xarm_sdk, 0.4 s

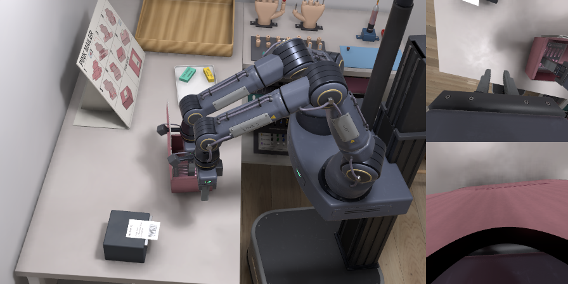R 520 21 51, 1 0 -100, -3 -100 0, 79. L 506 207 136, 0 0 -100, -2 -100 0, 26. Base. Camera 705 1253 1393, -14 -69 -71, -99 15 5
right.set_servo_cartesian([520.3, 21.0, 51.1, 179.9, -0.3, -1.8])
right.set_gripper_position(608)
left.set_servo_cartesian([506.2, 207.0, 135.7, 179.9, 0.1, -1.2])
left.set_gripper_position(204)
base.move(0.0, 0.0, 0.0)

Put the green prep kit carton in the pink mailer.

right.set_servo_cartesian([513.3, -38.6, 98.6, 179.9, -0.3, 3.4])
right.set_gripper_position(369)
